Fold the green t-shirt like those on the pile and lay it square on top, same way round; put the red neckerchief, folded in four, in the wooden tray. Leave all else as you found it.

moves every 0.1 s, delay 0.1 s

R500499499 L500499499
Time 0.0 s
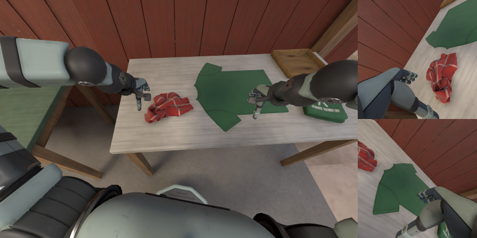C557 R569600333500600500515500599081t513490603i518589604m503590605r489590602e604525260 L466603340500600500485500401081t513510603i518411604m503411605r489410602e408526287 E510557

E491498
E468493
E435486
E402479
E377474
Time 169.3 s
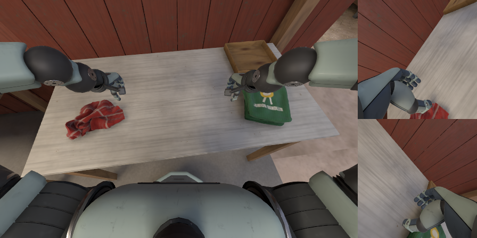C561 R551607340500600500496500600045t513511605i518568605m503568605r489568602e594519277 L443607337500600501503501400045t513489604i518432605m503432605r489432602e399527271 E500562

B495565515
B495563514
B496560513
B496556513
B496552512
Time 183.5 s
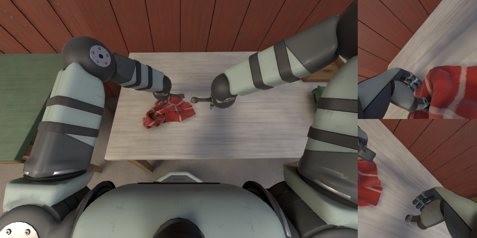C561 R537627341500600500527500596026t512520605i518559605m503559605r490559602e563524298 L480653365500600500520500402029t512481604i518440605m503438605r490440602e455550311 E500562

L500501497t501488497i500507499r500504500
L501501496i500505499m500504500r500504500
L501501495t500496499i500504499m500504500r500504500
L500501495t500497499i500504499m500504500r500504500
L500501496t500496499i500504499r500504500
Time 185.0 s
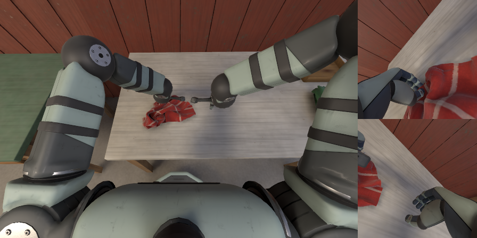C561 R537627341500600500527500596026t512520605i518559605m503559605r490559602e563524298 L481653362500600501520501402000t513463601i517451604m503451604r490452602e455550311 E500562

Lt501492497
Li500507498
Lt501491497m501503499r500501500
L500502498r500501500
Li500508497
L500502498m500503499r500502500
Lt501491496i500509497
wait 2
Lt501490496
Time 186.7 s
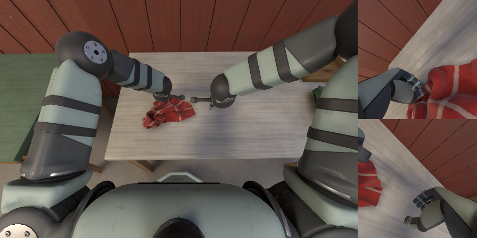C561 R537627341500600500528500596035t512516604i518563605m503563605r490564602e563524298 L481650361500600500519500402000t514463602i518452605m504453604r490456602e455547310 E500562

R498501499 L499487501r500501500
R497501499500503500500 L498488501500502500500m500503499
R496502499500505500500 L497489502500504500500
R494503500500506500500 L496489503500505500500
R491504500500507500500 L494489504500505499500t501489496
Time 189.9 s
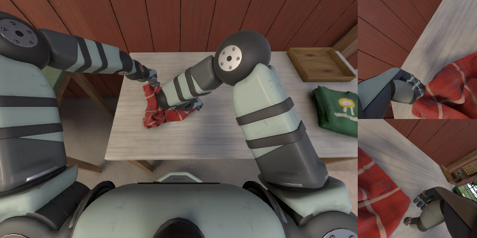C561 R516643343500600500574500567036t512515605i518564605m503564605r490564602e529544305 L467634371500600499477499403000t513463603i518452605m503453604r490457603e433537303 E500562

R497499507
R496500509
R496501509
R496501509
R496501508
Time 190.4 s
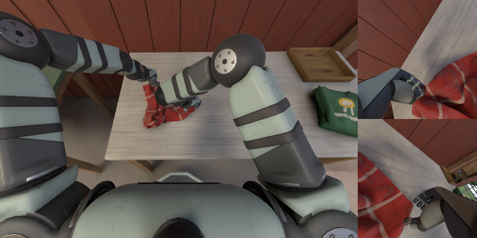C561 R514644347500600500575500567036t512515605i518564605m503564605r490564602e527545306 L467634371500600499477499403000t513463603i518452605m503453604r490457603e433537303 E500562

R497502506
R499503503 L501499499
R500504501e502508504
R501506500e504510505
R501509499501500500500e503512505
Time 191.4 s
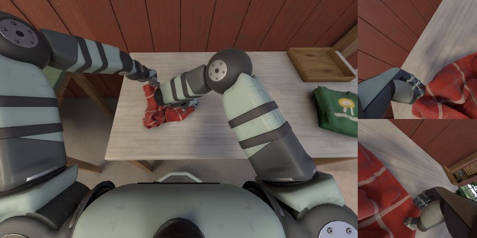C561 R512650350500600500574500567036t512515605i518564605m503564605r490564602e526554308 L467634371500600499477499403000t513463603i518452605m503453604r490457603e433537303 E500562

R501500499
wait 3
R501500499
R501501499
R501502499
hold
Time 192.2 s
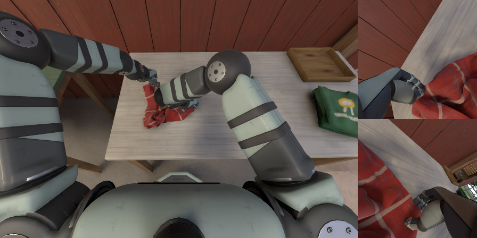C561 R512651350500600500574499567036t512515605i518564605m503564605r490564602e526554308 L467634371500600499477499403000t513463603i518452605m503453604r490457603e433537303 E500562

R501501499
R501501499
R500501498t500503500i500499500m500499500r500498500
R500502498t501504499r500496500
R499501497t501511499i500495500m500498500r500495500
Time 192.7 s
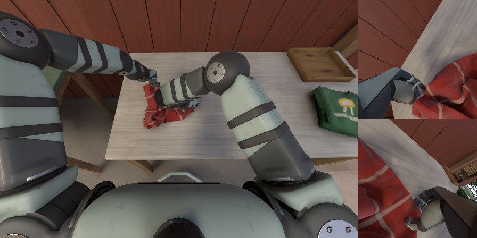C561 R512652350500600501574499567036t512515605i518564605m503563605r490564602e526555308 L467634371500600499477499403000t513463603i518452605m503453604r490457603e433537303 E500562

Rt502517497i500492499m500496500r500496500
R499501497t501517496i500491498m500495499r500497500
R499501497t501513496i500491498m500494499r500496500
R498501497t500508498i500493499m500495500r500495500
R499501497m500496500
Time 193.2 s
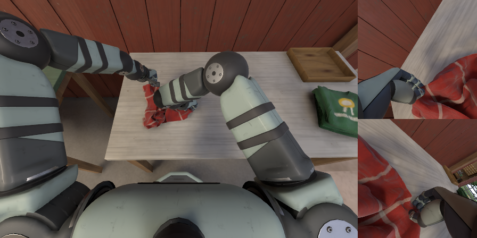C561 R512652349500600500574499567008t514534601i518553603m503557604r490557602e525555308 L467634371500600499477499403000t513463603i518452605m503453604r490457603e433537303 E500562

R499500497t500503500i500496500m500497500r500496500
R499501497t500504499i500496499m500497500r500497500
R499501497t500504499i500496499m500497500r500496500
R498501497m500497500
R498501497t500505498i499496499r500497500
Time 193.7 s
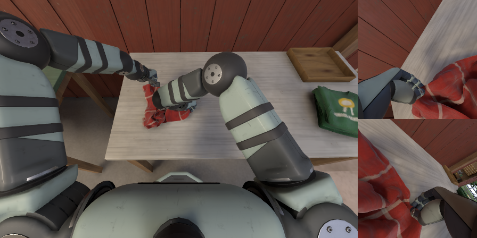C561 R511652349501600501575499567001t514537601i518550603m503552603r490552602e525555308 L467634371500600499477499403000t513463603i518452605m503453604r490457603e433537303 E500562

R499501497i499495499m500498500
R499501497t500505498m500498500
R499501497m500498500r500499500
R499501497i500494499m500498500r500499500
Rt501506498m500498500
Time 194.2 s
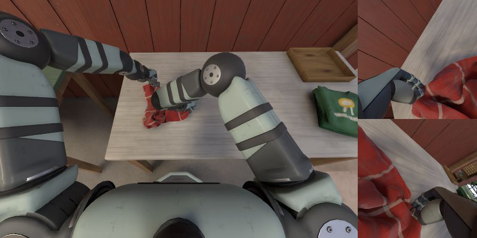C561 R510652348501600501575499567000t514537601i517549604m503550604r490549602e524555308 L467634371500600499477499403000t513463603i518452605m503453604r490457603e433537304 E500562

Rr500499500
Rt501507498i500494498m500498500r500498500
Ri500493498
Rt501508498m500498500
Rt500508497m500498499r500499500
Ri500492497m500497499r500499500
Rr500498500
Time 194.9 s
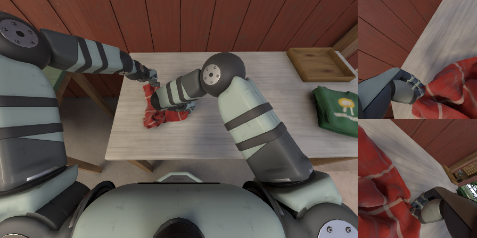C561 R510652348501600501575499567000t514538602i518549605m503548604r490546602e524555308 L467634371500600499477499403000t513463603i518452605m503453604r490457603e433537304 E500562

R500502499
hold
R501500499500499501500 L501498499
R502495500499498501500 L501496498
R504490502499497500500 L502494498
R506486502500496500500t501508497 L502493498500499500500
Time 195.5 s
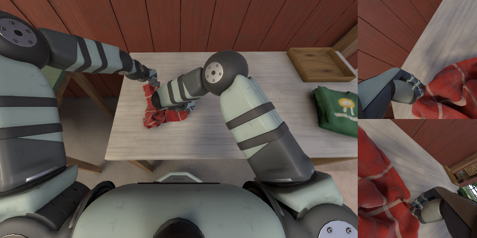C561 R510651348500600500573500568000t514538602i518549605m503547604r490545602e525554308 L468633370500600499477499403000t513463603i518452605m503453604r490457603e434536303 E500562

R506484502500495500500 L501492498
R506483503500495500500 L501491497
R506483504500495501500i499491497 L502490497501499501500
R507482505500495501500 L502489497
R508481505500494500500t501508496 L502489497
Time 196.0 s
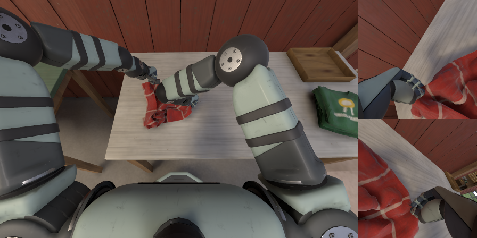C561 R513642350499600499567501575000t514539602i518549605m503547604r490545602e530546307 L468629370500600500479500402000t513463603i518452605m503453604r490457603e434533301 E500562

R509480505501492500500m500498499 L502488497501499500500
R509479505502490500500 L502487496
R510479506502489499500 L502486495502499499500
R511479507502489499500 L502485495
R511479507502489499500 L502486495502499500500
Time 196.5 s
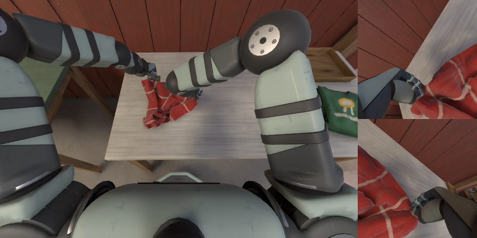C561 R517631354501600502553498585000t514538602i518549605m503547604r490544602e538536305 L469622368501600502480502402000t513463603i518452605m503453604r490457603e433529298 E500562

R512478508502489499500 L502485495
R512477509502488500500 L502484495502499500500
R511477509502488500500 L502483495
R510477508502488499500 L502483496502500500500
R508477508502488499500 L501483496502499499500e495495493
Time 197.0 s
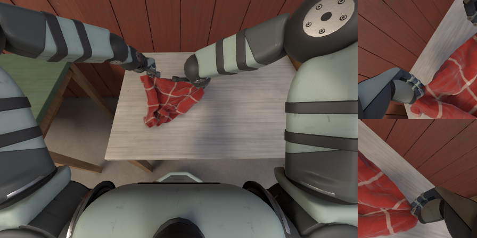C561 R523619359501600506532494594000t514539602i518549605m503547604r490544602e549527301 L469614366501600505482505402000t513463603i518452605m503453604r490457603e433524294 E500562

R506477508502488499500 L501482497502499499500
R505476508502490500500 L501481498503499500500
R504475507504493500500 L500480498504499500500
R503475507505495500500 L500479498505500499500
R502476506505496499500 L500479499505500499500
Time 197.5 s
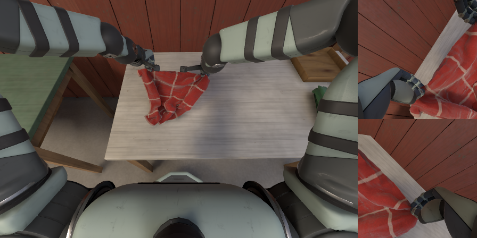C561 R525606364501599511515489598000t514539602i518549605m503547604r490544602e559520295 L470604366501599511483511402000t513463603i518452605m503453604r490457603e431519289 E500562

R501477506505496499500 L500479500505499499500
R501477506506496500500 L500479501505499499500
R502477506505496500500e510496494 L501479501505499499500
R502477505505496500500 L501479501505499499500
R502478504505497500500 L500480501505500499500
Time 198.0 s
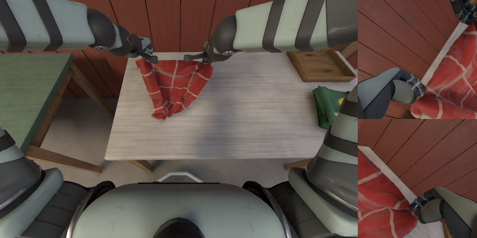C561 R526593369500598521507479598000t514539602i518549605m503547604r490544602e563516290 L470592367503598521485521403000t513463603i518452605m503453604r490457603e430515283 E500562

R501479504505497499500 L500480502505500499500
R501480504504496499500 L500480502504499499500
R501481503504497500500 L500481502504499500500
R501482503504497500500 L500482502504500500500
R501483503504497500500 L500483502504500499500
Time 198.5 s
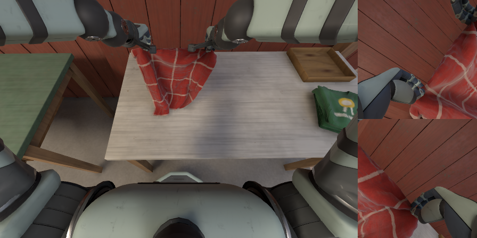C561 R527583371499596529501471596000t514539602i518549605m503547604r490544602e567513286 L470582369504596529486529405000t513463603i518452605m503453604r490457603e430512279 E500562

R501484502503498500500 L500484502503499499500
R501486501503498500500 L500485502503499500500
R500489501502498500500 L500488501
R500494500501499500500 L500494500501500500500
R500498499
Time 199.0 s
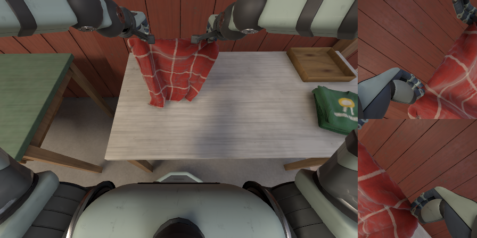C561 R527575373498594533497466594000t514539602i518548605m503547604r490544602e569512283 L470575371504594534487534407000t513463603i518452605m503453604r490457603e430510276 E500562

hold
hold
hold
hold
R500500498
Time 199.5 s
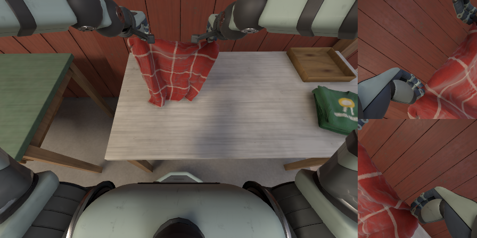C561 R527575373498594534497466594000t514539602i518548605m503547604r490544602e569512283 L470575371504594534487534407000t513463603i518452605m503453604r490457603e430510276 E500562

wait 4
R500496498e501499502 L500496499e498499503
R500490498e501493502 L500490499e498493503
R500483499e500485502 L500483498e499485502
R500477499e499480501 L500477498e500480501
R500473498e499478500 L501472498e501478500
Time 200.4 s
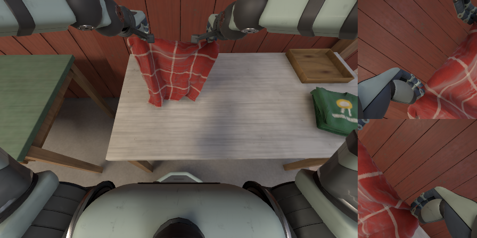C561 R527575373498594534497466594000t514539602i518548605m503547604r490544602e569512283 L469574371504594534487534407000t513463603i518452605m503453604r490457603e429511276 E500562

R500474498e500479500 L501473499e501479500
R500478499e500481501 L500478499e501480501
R500480499e499481502 L500481499e501481502
R500481499e499481502 L500481499e500481502
R500480499e500481502 L500480499e500481502
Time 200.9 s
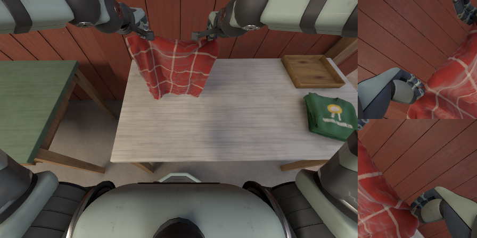C561 R527574373498594534497466594000t514539602i518548605m503547604r490544602e569512283 L470573371504594534487534407000t513463603i518452605m503453604r490457603e429510276 E500562

R501480499e500481502 L500479499e500481502
R501480498e500481502 L500480498e500481502
R500480498e499481502 L500481498e500481502
R500484499e499482504 L500484499e501482504
R500491499e499488505 L500491499e501488504
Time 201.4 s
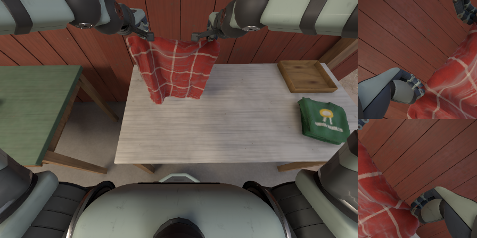C561 R527574373498594534497466594000t514539602i518548605m503547604r490544602e569512283 L470573371504594534487534407000t513463603i518452605m503453604r490457603e429510276 E500562

hold
hold
hold
hold
hold
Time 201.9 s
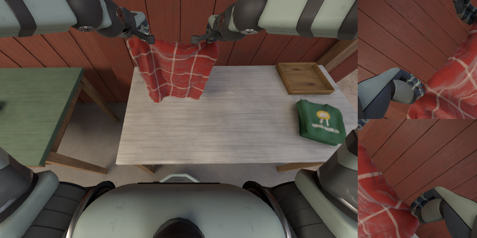C561 R527576373498594533497467594000t514539602i518548605m503547604r490544602e569512283 L470575371504594534487534407000t513463603i518452605m503453604r490457603e429511276 E500562

hold
E500499
E500485
E500463
E500445
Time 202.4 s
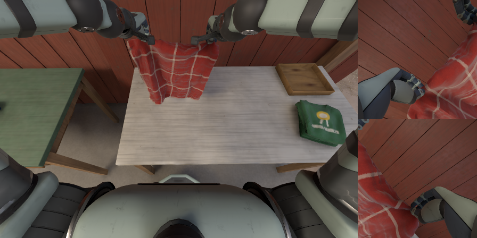C561 R527576373498594534497466594000t514539602i518548605m503547604r490544602e569512283 L470575371504594534487534407000t513463603i518452605m503453604r490457603e429511276 E500561

E500447
hold
hold
hold
hold
